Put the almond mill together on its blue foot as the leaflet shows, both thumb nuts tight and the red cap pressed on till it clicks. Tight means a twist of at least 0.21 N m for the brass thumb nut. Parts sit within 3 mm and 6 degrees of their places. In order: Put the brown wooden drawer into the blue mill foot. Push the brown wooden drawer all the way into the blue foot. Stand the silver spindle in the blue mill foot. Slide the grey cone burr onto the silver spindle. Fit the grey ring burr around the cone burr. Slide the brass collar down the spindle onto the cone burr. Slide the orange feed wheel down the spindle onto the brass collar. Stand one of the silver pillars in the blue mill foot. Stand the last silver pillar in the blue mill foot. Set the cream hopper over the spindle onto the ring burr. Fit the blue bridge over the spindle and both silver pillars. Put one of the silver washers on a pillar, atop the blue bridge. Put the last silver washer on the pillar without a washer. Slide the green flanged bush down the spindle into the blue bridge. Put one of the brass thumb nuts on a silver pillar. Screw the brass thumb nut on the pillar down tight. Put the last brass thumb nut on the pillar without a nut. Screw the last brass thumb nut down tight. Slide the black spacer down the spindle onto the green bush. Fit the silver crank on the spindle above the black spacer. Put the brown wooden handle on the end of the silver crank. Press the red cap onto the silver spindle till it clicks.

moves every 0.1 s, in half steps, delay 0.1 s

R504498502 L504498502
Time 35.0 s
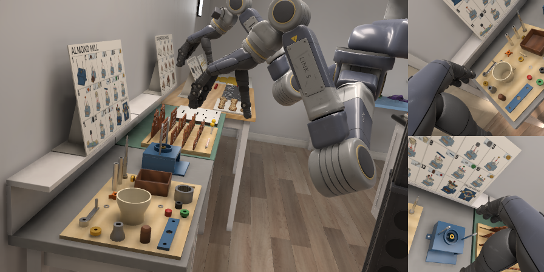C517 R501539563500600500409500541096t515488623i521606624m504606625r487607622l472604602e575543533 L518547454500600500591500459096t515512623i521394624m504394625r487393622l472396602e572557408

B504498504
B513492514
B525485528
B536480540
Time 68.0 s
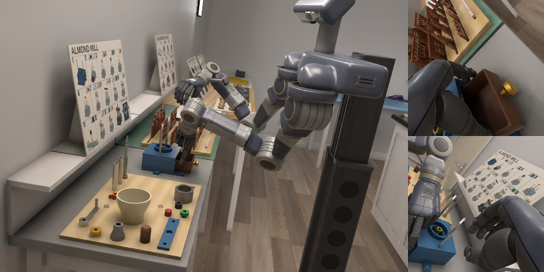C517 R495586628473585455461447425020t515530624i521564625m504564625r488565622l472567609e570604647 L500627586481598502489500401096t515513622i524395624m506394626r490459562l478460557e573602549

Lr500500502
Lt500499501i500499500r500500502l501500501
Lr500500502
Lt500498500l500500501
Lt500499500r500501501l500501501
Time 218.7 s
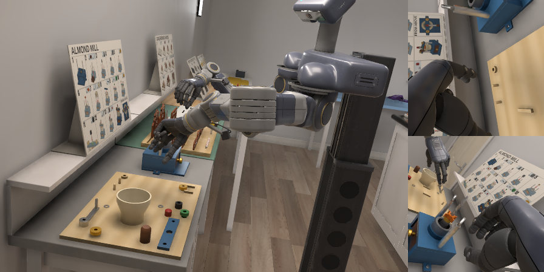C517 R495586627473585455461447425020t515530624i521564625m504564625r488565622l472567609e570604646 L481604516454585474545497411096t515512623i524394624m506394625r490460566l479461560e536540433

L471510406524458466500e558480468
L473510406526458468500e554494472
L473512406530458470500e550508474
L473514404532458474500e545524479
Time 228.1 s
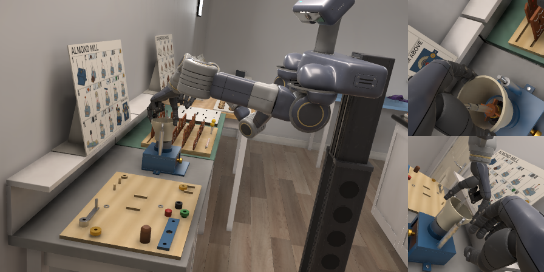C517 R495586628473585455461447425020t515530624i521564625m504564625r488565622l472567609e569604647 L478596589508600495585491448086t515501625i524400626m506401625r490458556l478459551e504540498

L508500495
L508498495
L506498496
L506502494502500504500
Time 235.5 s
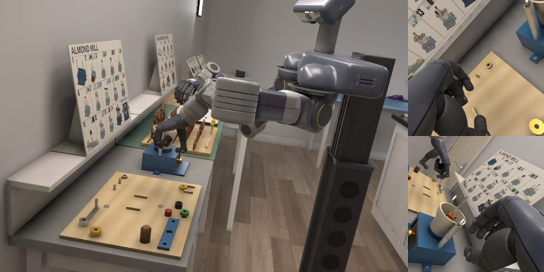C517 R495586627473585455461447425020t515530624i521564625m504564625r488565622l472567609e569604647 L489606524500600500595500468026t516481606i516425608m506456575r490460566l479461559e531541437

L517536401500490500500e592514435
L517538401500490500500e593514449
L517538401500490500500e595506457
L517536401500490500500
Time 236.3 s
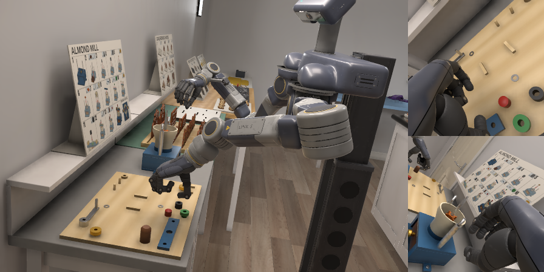C517 R495586627473585455461447425020t515530624i521564625m504564625r488565622l472567609e569604647 L495622480500600500599500483026t516481606i516425608m506456575r490460566l479461559e572544419

L514528419500492500500
L510520439500494500500
L506512468
hold
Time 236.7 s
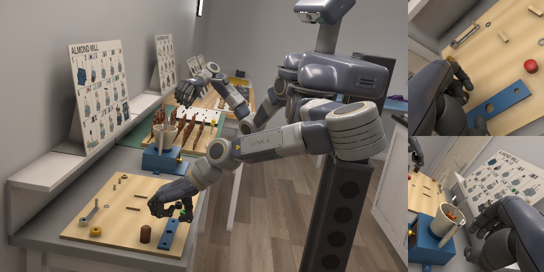C517 R495586627473585455461447425020t515530624i521564625m504564625r488565622l472567609e569604647 L497628464500600500599500488026t516481606i516425608m506456575r490460566l479461559e580542419

hold
hold
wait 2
L502498502
L502500504
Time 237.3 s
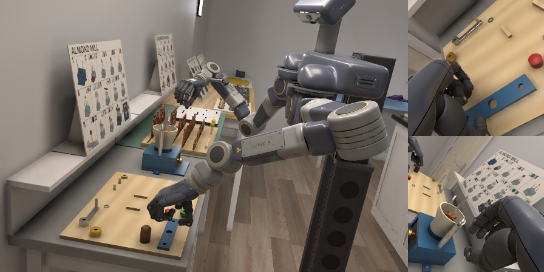C517 R495586627473585455461447425020t515530624i521564625m504564625r488565622l472567609e569604647 L497629464500600500599500488026t516481606i516425608m506456575r490460566l479461559e580542419

hold
hold
L502498500
hold
L502508500
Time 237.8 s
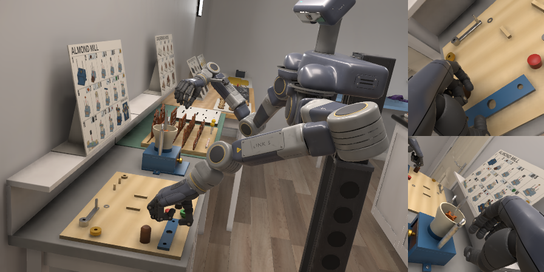C517 R495586627473585455461447425020t515530624i521564625m504564625r488565622l472567609e569604647 L497629465500600500599500488026t516481606i516425608m506456575r490460566l479461559e580542419

L502526498
L502536498
L502532498
L502526500
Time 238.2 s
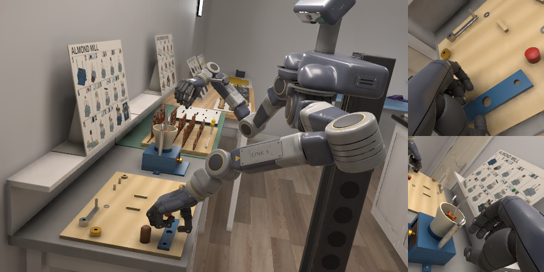C517 R495586627473585455461447425020t515530624i521564625m504564625r488565622l472567609e569604647 L497635464500600500599500488026t516481606i516425608m506456575r490460566l479461559e580549419

L502522500
L502516502
L502508500
L502502500
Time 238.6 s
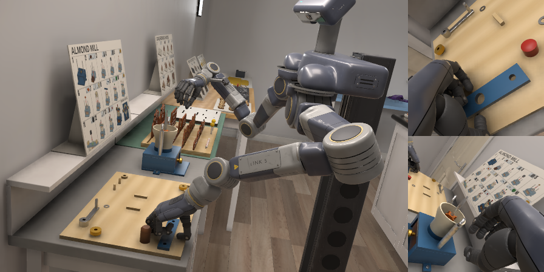C517 R495586627473585455461447425020t515530624i521564625m504564625r488565622l472567609e569604647 L497639464500600500599500488026t516481606i516425607m506456575r490460566l479461559e581553419

Lt501500500
Lt500500501
Lt500496500i500504501
hold
Lt500496500i500505501
Li500505500
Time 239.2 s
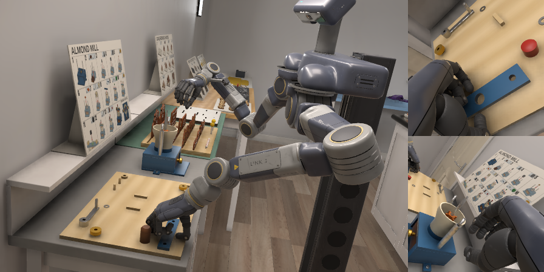C517 R495586627473585455461447425020t515530624i521564625m504564625r488565622l472567609e569604647 L497639464500600500599500488021t517478606i517428607m506456575r490460566l479461559e580553419

Li500505500
Lt501497500i501505500
Li501504501
Lt500501500i500500501
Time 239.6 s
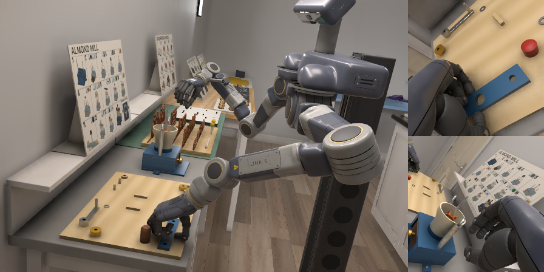C517 R495586627473585455461447425020t515530624i521564625m504564625r488565622l472567609e569604647 L497639464500600500599500488016t517476607i518434607m506456575r490460566l479461559e580553419

Lt500498499i500502499m500500499r500500499
Lt500495498i500505498m500500497r500500497l500500497
Lt500492497i501507497l501500497
Lt500494498m500500497r500500497
Lt500493498i501508498m500500497r500500497l501499498
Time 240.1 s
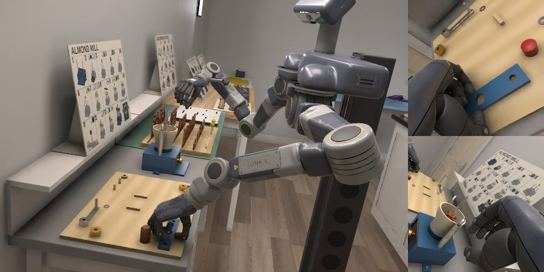C517 R495586627473585455461447425020t515530624i521564625m504564625r488565622l472567609e569604647 L497639464500600500599500488015t517475606i517434607m506456571r490460563l479461557e580553419

Lm500500497l500500498
Lm500500497r500500497l500500498
Lm500500497l500500498
Li501508497m500500497r500499497l500499498
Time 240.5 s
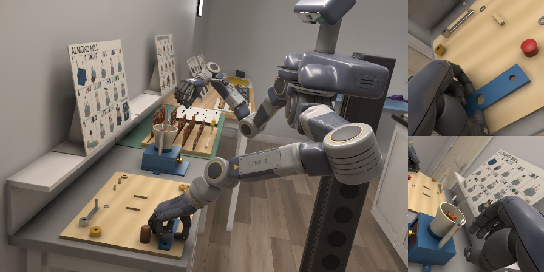C517 R495586627473585455461447425020t515530624i521564625m504564625r488565622l472567609e569604647 L497639464500600500599500488015t517474607i517434608m506456567r490460559l479460554e580553419

L502496500
L502488500m500500497l500499498e498484498
L500474504r499499499e494476498
L501460510e494468500
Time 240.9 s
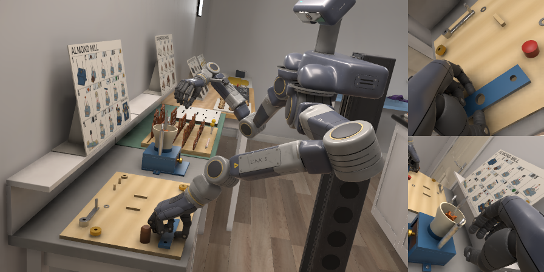C517 R495586627473585455461447425020t515530624i521564625m504564625r488565622l472567609e569604647 L497636465500600500599500488015t517474607i517434608m507456564r490459557l478459552e580550419

L498454532i502509496m500499499r500499499l500499499e482478501
L493456565e462504501
L490456587e444518502
L491456595r499499499e428522505
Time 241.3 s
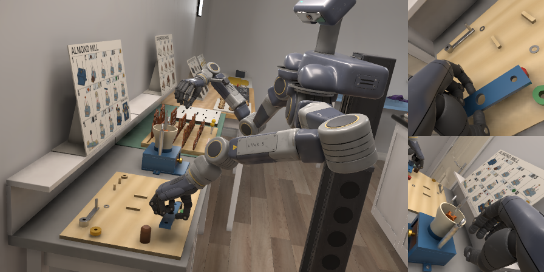C517 R495586627473585455461447425020t515530624i521564625m504564625r488565622l472567609e569604647 L495626477500600500599500488015t517474607i518434608m506455563r490458556l478458551e573550419

L493454597e415514510
L493452599e401510519
L495454599e392506530
L495454599502500500500e389500542
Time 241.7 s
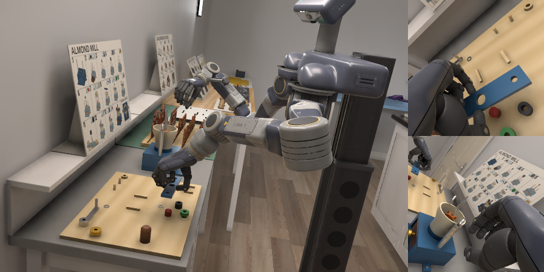C517 R495586627473585455461447425020t515530624i521564625m504564625r488565622l472567609e569604646 L494617496500600500599500488015t517474607i518434608m506455563r489457556l478458551e558552422

L493452599e387490552
L493452597e390488564
Re500498500 L493454597e397486576
Re500498500 L493454597e406480585
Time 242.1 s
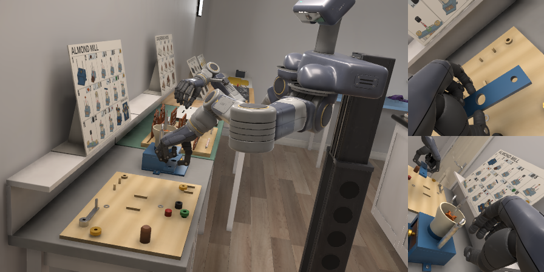C517 R495586627473585455461447425020t515530624i521564625m504564625r488565622l472567609e569604647 L492606520500600501599500488015t517474607i518434608m506455563r489457556l478458551e528550438

L495454599e414476592
L495452599502500502500e427480598
L495452599e439478599
L495452597e451472596
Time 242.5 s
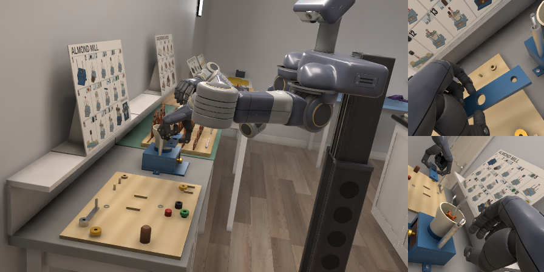C517 R495586627473585455461447425020t515530624i521564625m504564625r488565622l472567609e570604646 L491596542500600501599500489015t517474607i518434608m506455563r489457556l478458551e512544459

L493452597502502500500e461478599
L493452595e471476598
L491456595e479476598
L489458595e487478599
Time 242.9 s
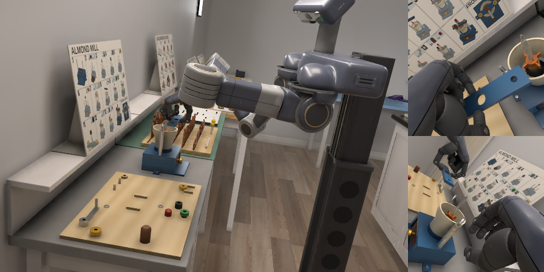C517 R495586628473585455461447425020t515530624i521564625m504564625r488565622l472567609e569604647 L489586564500600502599500488015t517474607i518434608m506455563r489457556l478458551e505539482

L479468592
L462484585
L459506565502500502500
L469526538
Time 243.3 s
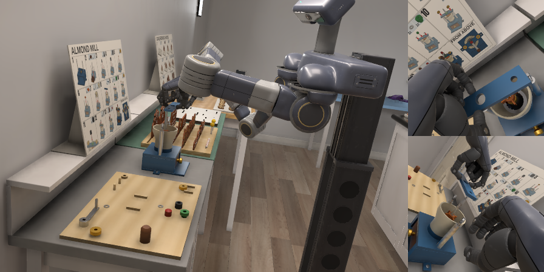C517 R495586628473585455461447425020t515530624i521564625m504564625r488565622l472567609e569604647 L482583583500600502599500488015t517474607i518434608m506455563r489457556l478458551e505538500

L481538517e499516514
L492546503
L500536498
L502516496
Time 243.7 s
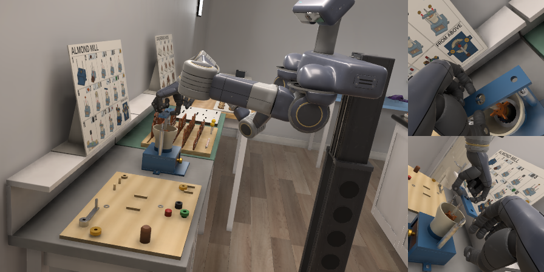C517 R495586627473585455461447425020t515530624i521564625m504564625r488565622l472567609e569604647 L479591586500600502599501488015t517474607i518434608m506455563r489457556l478458551e504542502

hold
hold
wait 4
L502498496
hold
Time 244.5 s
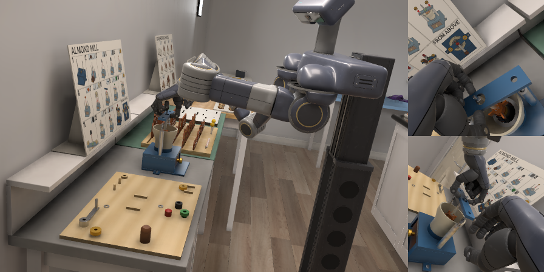C517 R495586628473585455461447425020t515530624i521564625m504564625r488565622l472567609e569604647 L479592585500600502599501488015t517474607i518434608m506455563r489457556l478458551e504542502

hold
hold
L504502496502498500500
L504506496
L502508496502498500500
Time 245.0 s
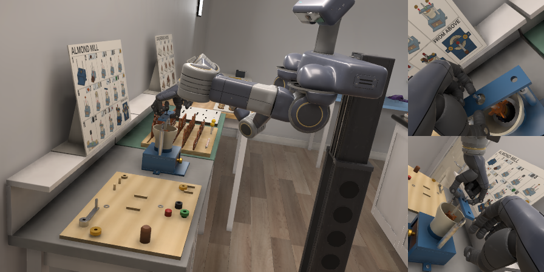C517 R495586628473585455461447425020t515530624i521564625m504564625r488565622l472567609e569604647 L479592585500600503599501489015t517474607i518434608m506455563r489457556l478458551e504543501

L502510496502498500500
L502508496
L502506498502500500500
L502504498
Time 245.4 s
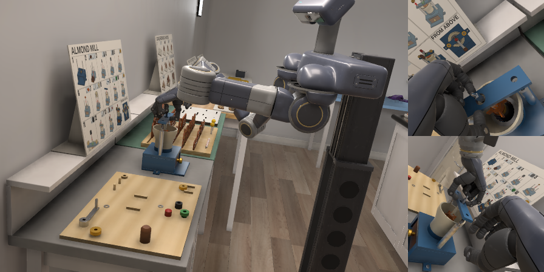C517 R495586628473585455461447425020t515530624i521564625m504564625r488565622l472567609e569604647 L479595585500600504599501489015t517474607i518434608m506455563r489457556l478458551e504544501

L502504498
L502504498
L502506498
hold
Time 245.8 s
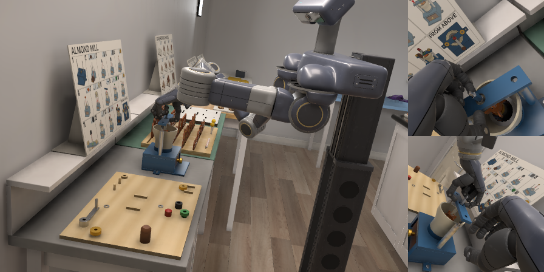C517 R495586628473585455461447425020t515530624i521564625m504564625r488565622l472567609e569604647 L479596585500600504599501489015t517474607i518434608m506455563r489457556l478458551e504545501

L502500496
hold
hold
L502514498t501493497
L502526498
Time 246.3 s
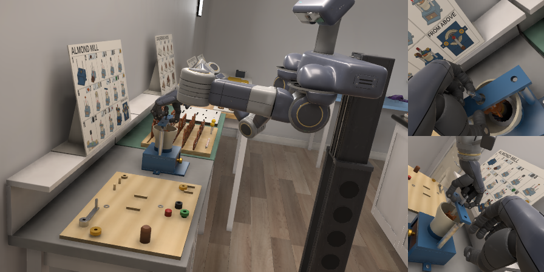C517 R495586628473585455461447425020t515530624i521564625m504564625r488565622l472567609e569604647 L479597585500600505599501489015t517474607i518434608m506455563r489457556l478458551e504546501

L502526498
L502516498
L502508496
hold
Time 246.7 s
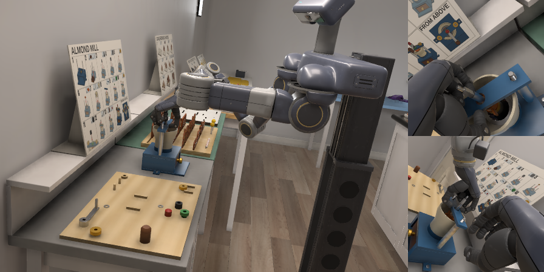C517 R495586628473585455461447425020t515530624i521564625m504564625r488565622l472567609e569604647 L479602585500600504599501489015t517474607i518434608m506455563r489457556l478458551e504549500

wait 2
Lt500497499i500504499
Lt500499500i500501500
Lt500502500i500499500
Lt500503500i500497500
L502500498t500504500i500496500
Lt499506500i499494500m500501503r500501502l500501501
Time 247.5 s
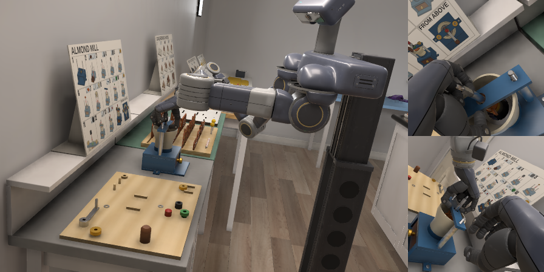C517 R495586628473585455461447425020t515530624i521564625m504564625r488565622l472567609e569604647 L479602585500600504599501489019t518477607i518431608m506455563r489457556l478458551e504549500

Lt499503500m500500506r500502506l501503503
Lm500500506r500501505l500501504
Lm500500506l501501503
Lt500500499m500501505r500500502l501501505
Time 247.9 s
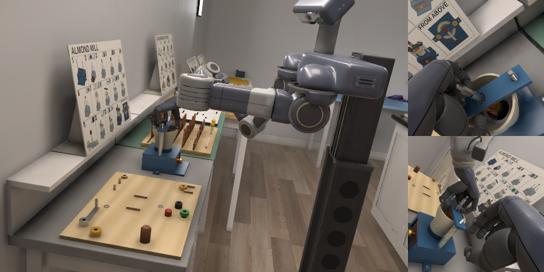C517 R495586628473585455461447425020t515530624i521564625m504564625r488565622l472567609e569604647 L479602585500600504599501489025t517481607i517426608m506456569r490459561l478460554e504549500

Lm500501504r500500502
Lr500500502l500500504
Lr500500502
Lr500500502
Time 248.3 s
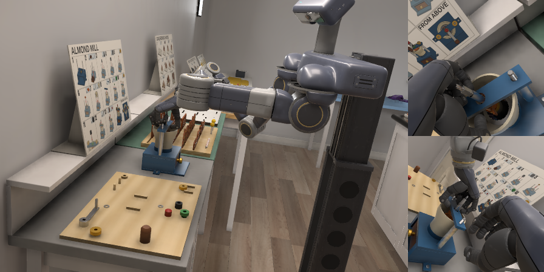C517 R495586628473585455461447425020t515530624i521564625m504564625r488565622l472567609e569604647 L479602585500600505599501489024t517481606i517426608m506457574r490459564l478461559e504549500

hold
L502484498t500499500i500502499r500501502e500488504
L502460498t500497500i500505499m500500499r500501500l501500499e502472502
Re500500502 L502436498t500499500i500502499m500499500r500500501l501500500e502466502
L504418498t500496499i500503499m500500499r500500499l501500499e504462502
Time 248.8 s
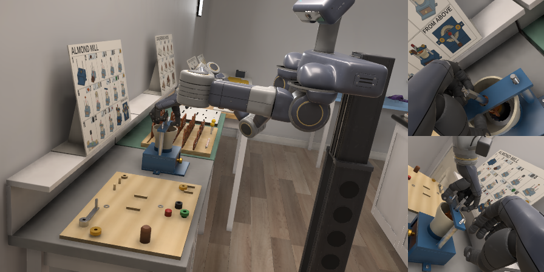C517 R495586628473585455461447425020t515530624i521564625m504564625r488565622l472567609e569604647 L479597585500600504599501489021t517479606i517429607m506457573r490460565l479461559e504544500

L503424490t500500501i500498500m500500501r500500501l500500501
L504456478498502500500t500500501i500498501
L505490456498506500500
L509526431500508500500t500501500
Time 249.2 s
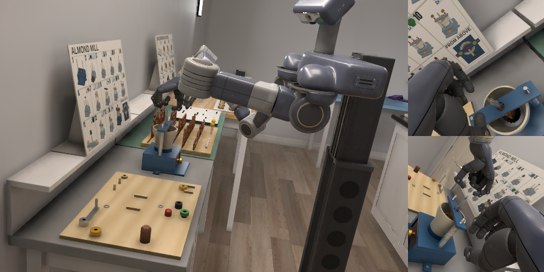C517 R495586628473585455461447425020t515530624i521564625m504564625r488565622l472567609e570604647 L479584582500600504599501488021t517478607i517428607m506457574r490460566l479461560e504539496

L512546413500510500500e503522404
L513552405498512498500e511524399
L513554403498512498500e519530398
L513554403498512500500e529534398
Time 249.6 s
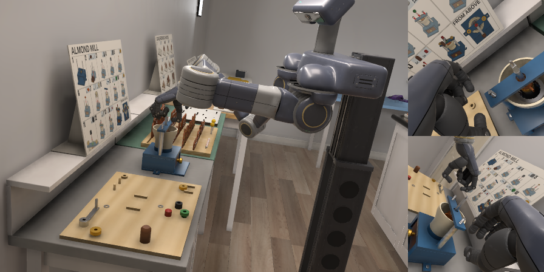C517 R495586627473585455461447425020t515530624i521564625m504564625r488565622l472567609e570604647 L481594563500600503598500480022t517479607i517428608m506457574r490460566l478461560e506545474

L513554403498512500500e539530399
L511554403500512500500e549528398
L511552403500512500500e561526401
L513554403498512500500e568526409
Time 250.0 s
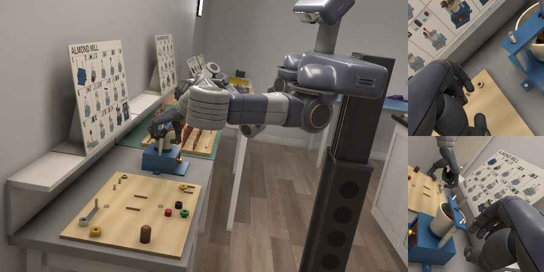C517 R495586628473585455461447425020t515530624i521564625m504564625r488565622l472567609e570604647 L483606542500600502596501471022t517479607i517428608m506457574r490460566l478461560e517551451

L513554403498512500500e576526416
L513554405498512500500e584518418
L513552405498512500500e587508430
L513552405498512500500e588502440
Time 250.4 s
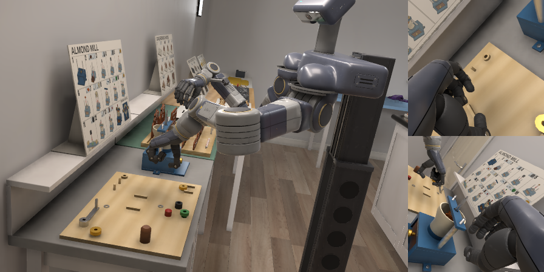C517 R495586627473585455461447425020t515530624i521564625m504564625r488565622l472567609e570604647 L486618521500600501593500462022t517479607i517428608m506457574r490460566l478461560e535555433

L510548413500510500500
L509538429500508500500
L507524455498506500500
L503510482
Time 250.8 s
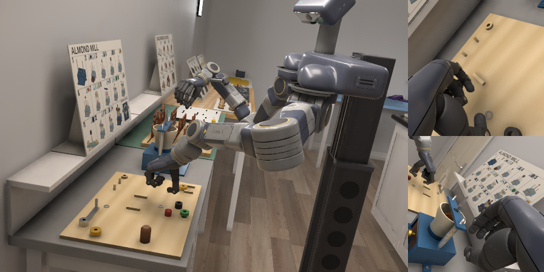C517 R495586627473585455461447425020t515530624i521564625m504564625r488565622l472567609e570604647 L487628503500600501590500456022t517479607i517428608m506457574r490460566l478461560e549555425

L502502496
hold
hold
hold
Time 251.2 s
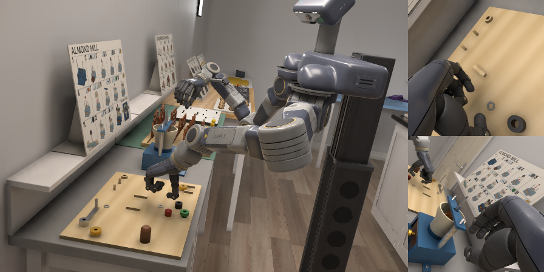C517 R495586627473585455461447425020t515530624i521564625m504564625r488565622l472567609e570604647 L487629502500600500589500455022t517479607i517428608m506457574r490460566l478461560e550555425

hold
hold
L502500504
hold
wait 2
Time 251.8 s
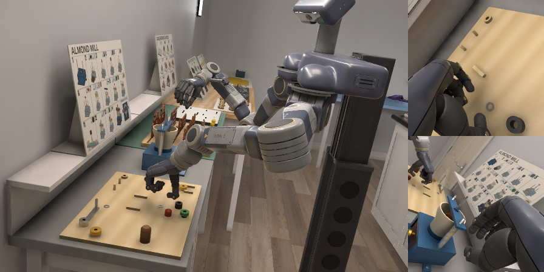C517 R495586627473585455461447425020t515530624i521564625m504564625r488565622l472567609e570604647 L487629503500600500589500455022t517479607i517428608m506457574r490460566l478461560e549555425

L502516500t500499500i500501500l500500499
L500534500t500496499i500504499m500500499r500500499
L500536500t500499500i500501500m499500500
L502530500t500496499i500503499m500500499l501500499
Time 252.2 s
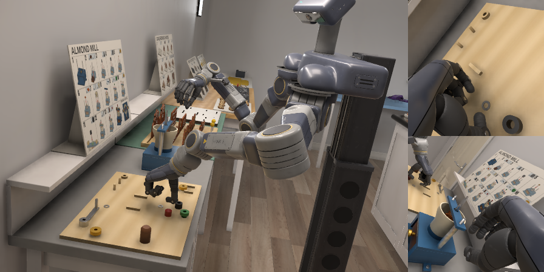C517 R495586627473585455461447425020t515530624i521564625m504564625r488565622l472567609e570604647 L487634503500600500589500455018t517476606i517430607m506457574r490460566l478461559e549560426

L502524500t500498500i500502500m500500501r500500501l501500500
L504520500t500499500m501500500r501500500e498514504
L504512500t501497499i501505499m500500498r500499498l500500498e496502502
Lt500501500i500501500m500499500r500499500l500500501e496500502
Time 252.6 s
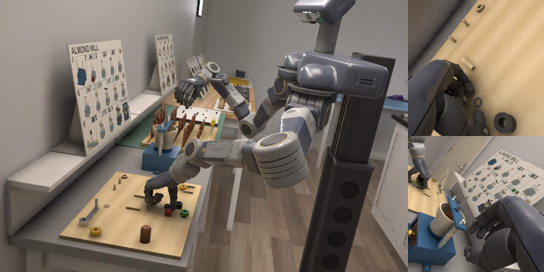C517 R495586627473585455461447425020t515530624i521564625m504564625r488565622l472567609e570604647 L487639503500600500589500455015t517474606i517433607m507457573r490460565l479461559e549563426

Lt500497499i500503499m500500499r500500499l500500499
Lt500501501i499497502m500500502r500500501l500500501
hold
Li499496502r500500501
Lt500496500i500504501
hold
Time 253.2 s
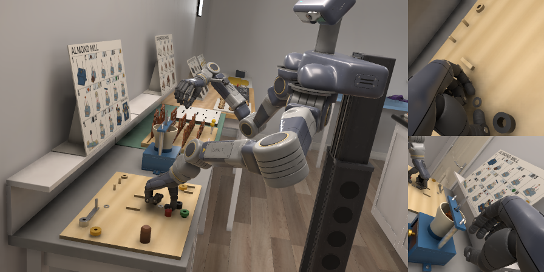C517 R495586627473585455461447425020t515530624i521564625m504564625r488565622l472567609e570604647 L488639503500600500589500455014t517474606i517433607m506457574r490459566l478461559e549563426

hold
Lt500497500i500505500
hold
Lt500498500i500504500
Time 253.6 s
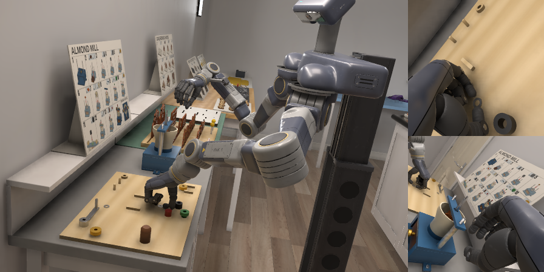C517 R495586627473585455461447425020t515530624i521564625m504564625r488565622l472567609e570604647 L487639503500600500589500455006t517469606i518439607m506457574r490460566l478461559e549563426

Lt500498500i500504500
Lt500497500i500504500
Lt500499500i500500501
Lt500499499i500501499m500500499r500500499
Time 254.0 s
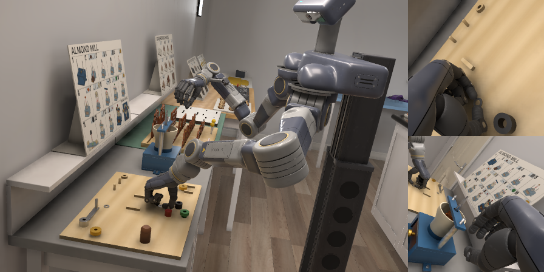C517 R495586627473585455461447425020t515530624i521564625m504564625r488565622l472567609e570604647 L487639503500600500589500455003t517467607i518442608m506457574r490460566l478461559e549563426

Lt501497498i501503498m500500497r500500497l501500497
hold
Li501504499m500500497r500500497
Lm500500497r500500497l500500498
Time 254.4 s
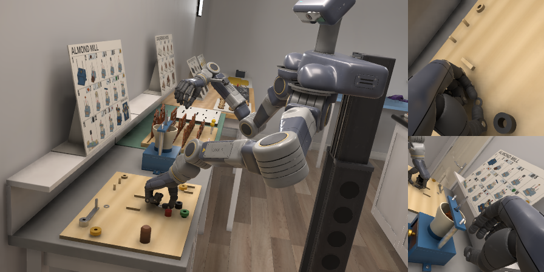C517 R495586627473585455461447425020t515530624i521564625m504564625r488565622l472567609e570604647 L487639503500600500589500455003t517467606i519441607m507456572r490460563l479461557e549563426

Lm500500497l500500498
Lm500500497r500500497l500500498
hold
L502496500m500500497r500499498l500499498
